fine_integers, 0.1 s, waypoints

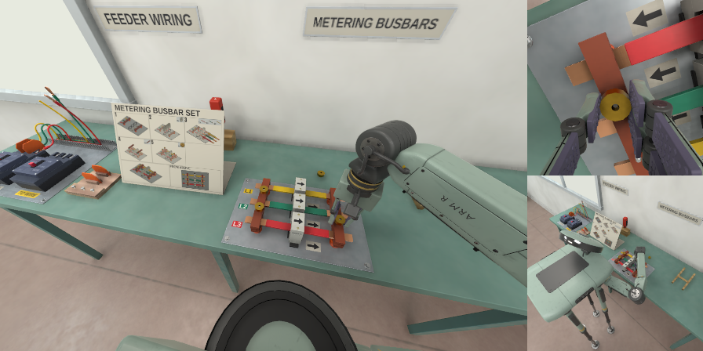R 534 -138 78, 0 0 -100, 34 94 0, 26. Base. Head 12 45. Camera 235 17 503, 69 15 -71, 21 -98 0
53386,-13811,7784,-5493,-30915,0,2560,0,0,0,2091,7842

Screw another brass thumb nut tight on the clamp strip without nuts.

53451,-13762,7837,-10152,-29711,-4,1831,0,-6,-1,2053,7827
